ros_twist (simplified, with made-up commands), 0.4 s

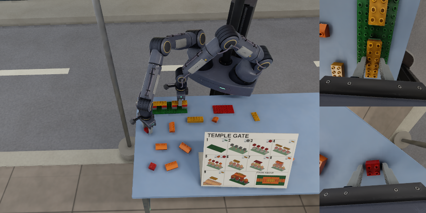R 618 -229 19, 0 0 -100, -34 -94 0, 46. L 370 -142 57, 1 0 -100, -86 -51 -1, 31. Base. Camera 1269 245 1185, -55 -33 -77, -49 87 -2

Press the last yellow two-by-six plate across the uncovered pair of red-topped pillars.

right_twist: {linear: {x: 0.000, y: -0.002, z: 0.000}, angular: {x: 0.00, y: 0.00, z: 0.00}}
right_gripper: {position: 0.006}
left_twist: {linear: {x: 0.000, y: 0.000, z: 0.000}, angular: {x: -0.01, y: 0.01, z: 0.00}}
left_gripper: {position: 0.046}
cmd_vel: {linear: {x: 0.000, y: 0.000}, angular: {z: 0.000}}
